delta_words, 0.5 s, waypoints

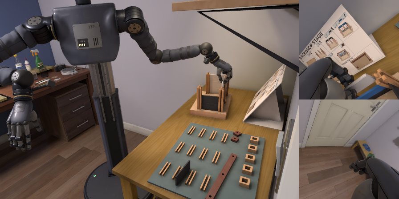R -467 412 640, 0 100 0, 12 0 -99, 96, tips 15 -12 123, 21 106 124, 4 106 125, -13 107 122, -28 104 102. L 399 455 1161, 7 98 16, -93 0 38, 2, tips 15 -36 124, 24 -53 126, 6 -54 125, -10 -41 59, -22 -41 54. Base. Camera 664, -4 42 91, 100 9 0

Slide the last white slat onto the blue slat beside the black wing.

R right 0 L left 1 down 38 close 2t501493498i499503499m500504498r500500500l500500500 B500500500
